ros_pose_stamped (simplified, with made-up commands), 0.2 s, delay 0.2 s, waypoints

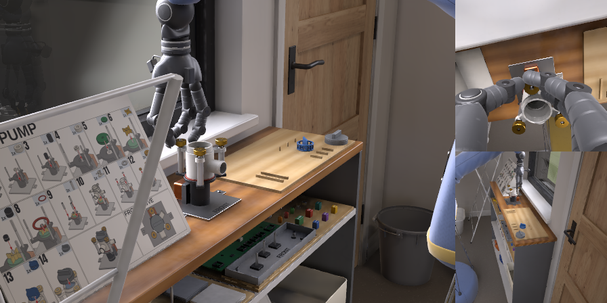R 695 210 1006, 0 0 -100, -21 -98 0, 11, tips 0 -22 176, 15 -3 170, -15 27 178. Camera -175 1274 1427, 54 -78 -32, -82 -57 0
pose: {position: {x: 0.6947, y: 0.2101, z: 1.0063}, orientation: {x: 0.994, y: -0.105, z: 0.001, w: 0.002}}
gripper: {position: 0.0109}
thumb: {thumb_x: 0.0000, thumb_y: -0.0215, thumb_z: 0.1757}
index: {index_x: 0.0152, index_y: -0.0029, index_z: 0.1700}
middle: {middle_x: -0.0152, middle_y: 0.0266, middle_z: 0.1783}

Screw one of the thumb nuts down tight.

pose: {position: {x: 0.6944, y: 0.2095, z: 1.0057}, orientation: {x: 0.995, y: -0.099, z: -0.002, w: 0.001}}
gripper: {position: 0.0344}
thumb: {thumb_x: 0.0000, thumb_y: -0.0278, thumb_z: 0.1770}
index: {index_x: 0.0152, index_y: 0.0296, index_z: 0.1783}
middle: {middle_x: -0.0152, middle_y: 0.0269, middle_z: 0.1784}
